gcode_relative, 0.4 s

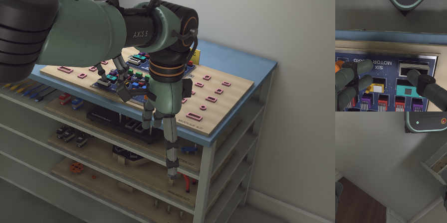R 325 -371 1069, 0 0 -100, 0 100 0, 126, tips 0 -75 146, 12 74 147, -12 74 147. L 342 281 838, 8 -8 -99, -69 72 -11, 45, tips 0 30 143, 12 -32 146, -12 -32 147. Base. Camera 127 -1007 1584, 26 79 -55, 96 -27 6

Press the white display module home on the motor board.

T1 G91 G1 X-0.5 Y-0.4 Z0.0
T2 G91 G1 X-0.6 Y0.4 Z4.5 A0.4 B0.1 C0.0 S40.2
T2 M100 (thumb) 0.0 -7.5 0.8
T2 M100 (index) 0.0 7.4 0.4
T2 M100 (middle) 0.0 7.8 -0.1
